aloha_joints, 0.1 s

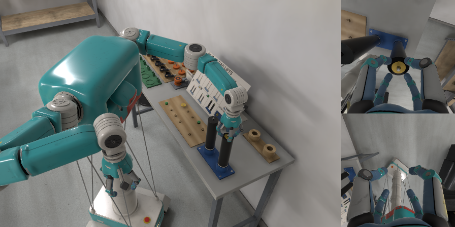R joints 88 106 -67 126 -65 95 46, 308 -402 437, 0 0 -100, -100 8 0, 62, tips 0 -38 123, 38 0 123, 0 38 123, -38 0 123. L joints 86 18 -77 50 -90 84 62, 569 68 248, 0 0 -100, 97 24 0, 41, tips 0 27 123, 27 0 123, 0 -28 123, -28 0 123. Torso joints 583. Base. Camera 592 -782 1120, -24 70 -67, 95 31 -1
[1.504, 0.320, -1.350, 0.868, -1.570, 1.468, 1.078, 0.33, 0.000, 0.027, 0.123, 0.027, 0.000, 0.123, 0.000, -0.028, 0.123, -0.028, 0.000, 0.123, 1.528, 1.848, -1.177, 2.201, -1.131, 1.654, 0.810, 0.50, 0.000, -0.038, 0.123, 0.038, 0.000, 0.123, 0.000, 0.038, 0.123, -0.038, 0.000, 0.123, 0.583, 0.000, 0.000, 0.000]

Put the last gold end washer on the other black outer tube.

[1.520, 0.365, -1.341, 0.941, -1.558, 1.491, 1.110, 0.33, 0.000, 0.027, 0.123, 0.027, 0.000, 0.123, 0.000, -0.028, 0.123, -0.028, 0.000, 0.123, 1.528, 1.848, -1.177, 2.202, -1.131, 1.654, 0.811, 0.49, 0.000, -0.038, 0.123, 0.039, 0.000, 0.123, 0.000, 0.039, 0.123, -0.038, 0.000, 0.123, 0.583, 0.000, 0.000, 0.000]
